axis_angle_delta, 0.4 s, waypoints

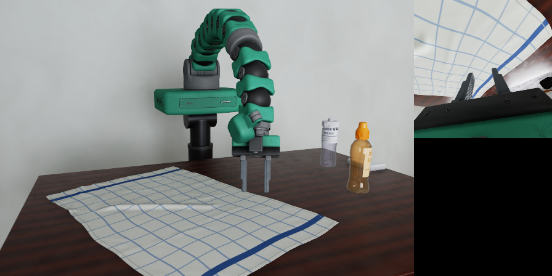R 809 -124 82, 35 -17 -92, 46 89 1, 40. Camera 1467 -467 347, -93 32 -20, 33 95 -1

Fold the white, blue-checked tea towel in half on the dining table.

position: 6.6 13.0 -1.8; rotation: -0.34 -0.70 0.63 6.6
